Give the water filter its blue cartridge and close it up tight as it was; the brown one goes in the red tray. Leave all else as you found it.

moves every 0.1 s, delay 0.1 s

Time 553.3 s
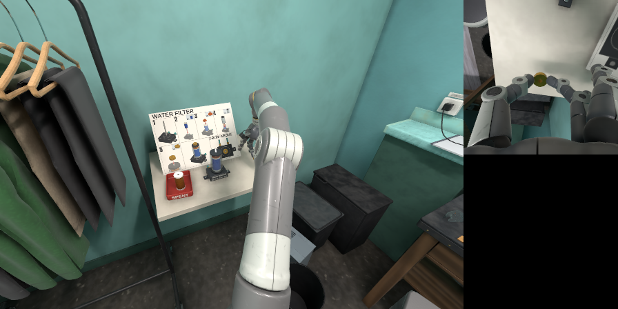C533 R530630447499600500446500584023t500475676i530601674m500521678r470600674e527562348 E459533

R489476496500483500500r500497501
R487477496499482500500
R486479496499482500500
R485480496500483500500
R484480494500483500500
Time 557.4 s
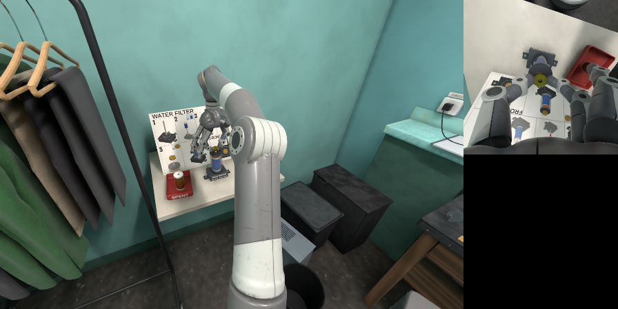C533 R482608431500600499418499442023t500475676i530595676m500521678r470595676e513551339 E459533

R500503500
hold
R500500500
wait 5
R500501500
R500501500500503500500
R500501500500521500500
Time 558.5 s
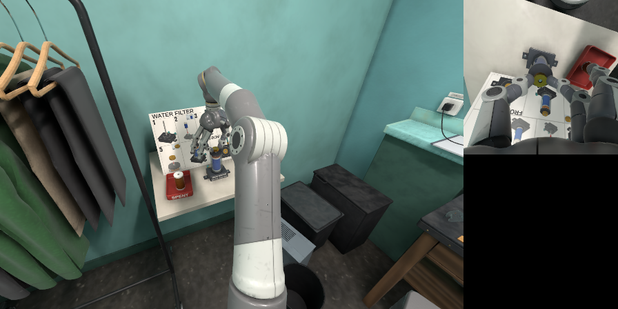C533 R482609432500600500418499443023t500475676i530595676m500521677r470595676e513551339 E459533

R500501500500540500500
R500501500500548500500
R500501500500550500500
R500501500500550500500
R501501500500549500500
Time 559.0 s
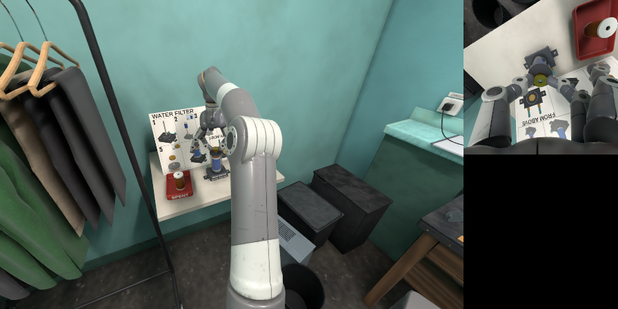C533 R482609432500600500404500527023t500475676i530595676m500521677r470595676e510550338 E459533

R501501500500549500500
R501501499500550500500e497499499
R501501499500550500500
R501501500500550500500
R500501500500549500500
